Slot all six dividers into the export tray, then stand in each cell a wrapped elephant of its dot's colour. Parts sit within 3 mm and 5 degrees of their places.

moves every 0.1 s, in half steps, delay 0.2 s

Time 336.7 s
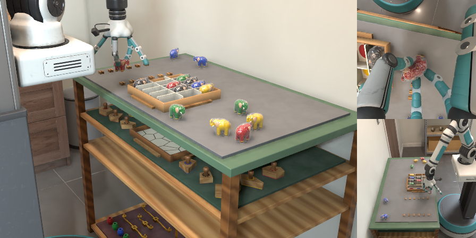C523 R450603642499600501515499599031t500477647i608465634m514518647r486519647l397466637e427460582

R573498417499428498500
R564514428499438498500
R551534442499452498500
R529548466499470498500
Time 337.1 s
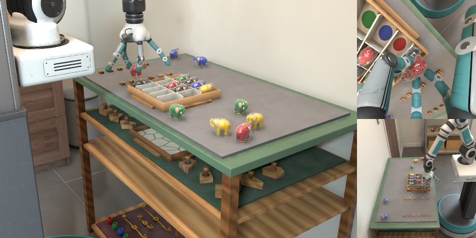C523 R468603622499600501455499589031t500477647i608465634m514518647r486519647l396466637e433457573

R509552486
R502536496
hold
hold
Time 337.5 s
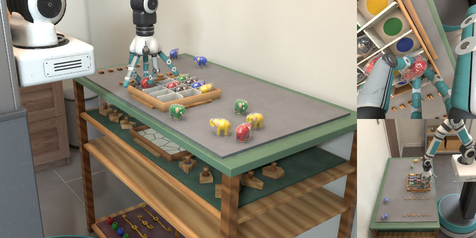C523 R475613614499600500435500576031t500477647i608465634m514518647r486519647l396466637e441461576

hold
R498498501
hold
hold
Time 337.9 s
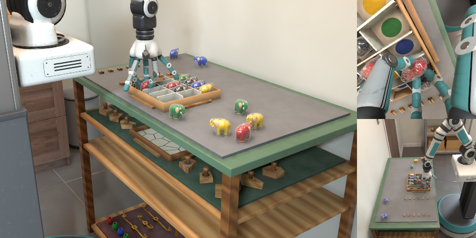C523 R475614614500600500435500576031t500477647i608465634m514518647r486519647l397466637e442462578

hold
Rt500502499m500498499r500499499
Rt500501500m500499500r500499500
Rt500499500m500501500r500501500
